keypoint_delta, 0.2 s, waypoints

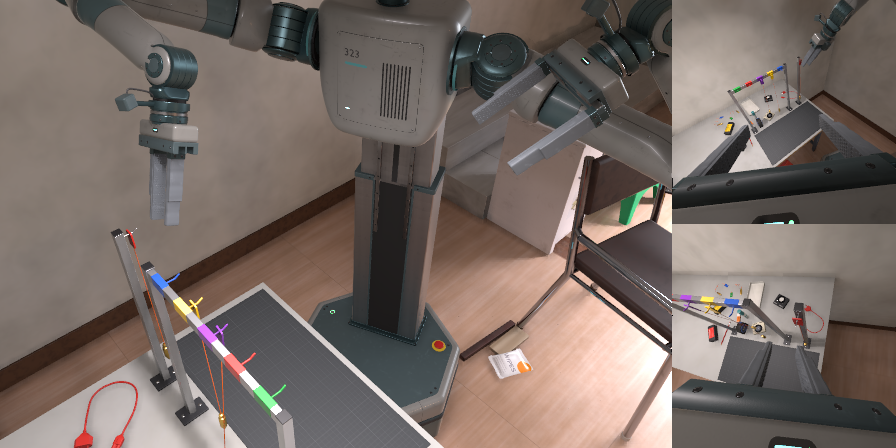R -311 658 789, -11 86 -49, -69 29 66, 44. L 242 460 731, -78 61 -14, -19 -1 98, 128. Base. Camera 1089, 0 65 76, 100 0 0

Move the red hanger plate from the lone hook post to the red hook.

R508512482439512520441481529 L500500500 B500500500
